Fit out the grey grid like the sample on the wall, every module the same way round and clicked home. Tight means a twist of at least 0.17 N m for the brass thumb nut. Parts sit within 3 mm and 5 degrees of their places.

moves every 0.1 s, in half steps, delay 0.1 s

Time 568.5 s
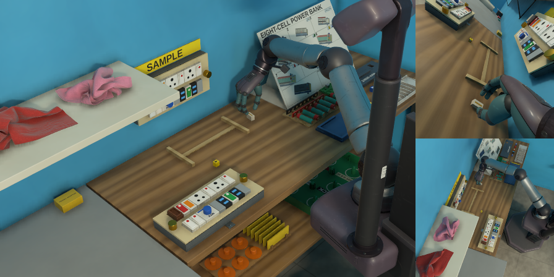C535 R522775687500600500415500447027t515526624i523568625m506568625r490540566l479539560e582702628

R502524498t500499500
R502514498t500504499i500498499m500498499l500500499
R500508498t500504500i500495500m500495500l501500500
Rl501500500
R500502498i500496501m500496501l500500501
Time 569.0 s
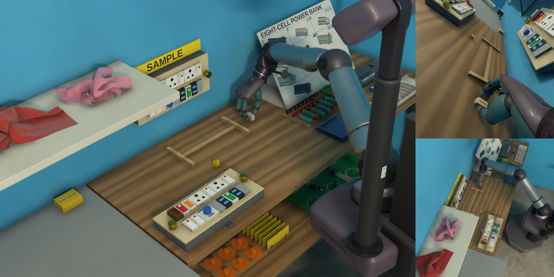C535 R522780687500600500415500447021t515529624i524565625m506565625r490540566l479539559e582704629

R502502500t500502501i500495500m500495500
Rt500503501i500494500m500495500
Rt500504500i500494499m500494499
R502498498t500506500i500494500m500495500l500500499
Rt500504499i500498499m500499499
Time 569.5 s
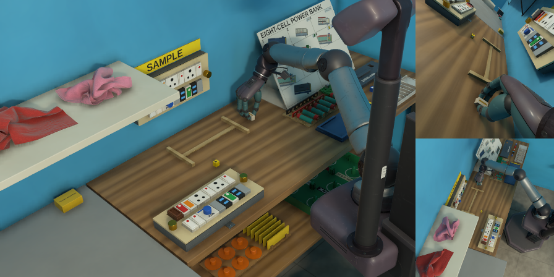C535 R522781687500600500415500447012t515531625i524558626m506558625r490540566l479539560e582705630

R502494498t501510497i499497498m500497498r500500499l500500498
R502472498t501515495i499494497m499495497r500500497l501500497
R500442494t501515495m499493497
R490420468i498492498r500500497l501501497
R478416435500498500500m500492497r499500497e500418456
